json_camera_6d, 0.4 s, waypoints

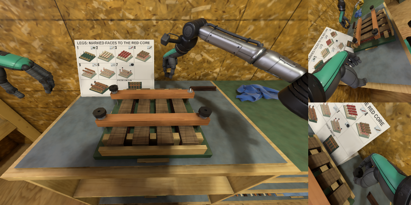R 72 -146 528, 0 77 63, -46 -56 69, 18, tips 15 24 124, 15 69 125, 6 45 63, -10 41 57, -21 42 51. L -390 -36 334, 0 78 63, -90 28 -34, 55, tips 15 -12 124, 21 -82 126, 4 -81 125, -13 -82 122, -28 -84 109. Base. Head 0 26. Camera 740, 0 -78 -63
{"right": {"position": [0.072, -0.146, 0.528], "rotation": [-0.889, 0.291, -0.355, -0.459, -0.564, 0.686], "gripper": 0.018, "thumb": [0.015, 0.024, 0.124], "index": [0.015, 0.069, 0.125], "middle": [0.006, 0.045, 0.063], "ring": [-0.010, 0.041, 0.057], "little": [-0.021, 0.042, 0.051]}, "left": {"position": [-0.390, -0.036, 0.334], "rotation": [0.441, 0.562, -0.700, -0.897, 0.278, -0.343], "gripper": 0.055, "thumb": [0.015, -0.012, 0.124], "index": [0.021, -0.082, 0.126], "middle": [0.004, -0.081, 0.125], "ring": [-0.013, -0.082, 0.122], "little": [-0.028, -0.084, 0.109]}, "base": [0.000, 0.000, 0.000], "head": [0.000, 0.452]}

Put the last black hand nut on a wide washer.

{"right": {"position": [0.110, -0.113, 0.452], "rotation": [-0.786, 0.387, -0.482, -0.618, -0.493, 0.613], "gripper": 0.003, "thumb": [0.016, 0.038, 0.121], "index": [0.017, 0.055, 0.121], "middle": [0.006, 0.045, 0.063], "ring": [-0.010, 0.042, 0.056], "little": [-0.021, 0.041, 0.052]}, "left": {"position": [-0.390, -0.036, 0.334], "rotation": [0.441, 0.562, -0.700, -0.897, 0.277, -0.343], "gripper": 0.055, "thumb": [0.015, -0.012, 0.124], "index": [0.021, -0.082, 0.126], "middle": [0.004, -0.082, 0.125], "ring": [-0.013, -0.082, 0.122], "little": [-0.028, -0.084, 0.109]}, "base": [0.000, 0.000, 0.000], "head": [0.000, 0.452]}
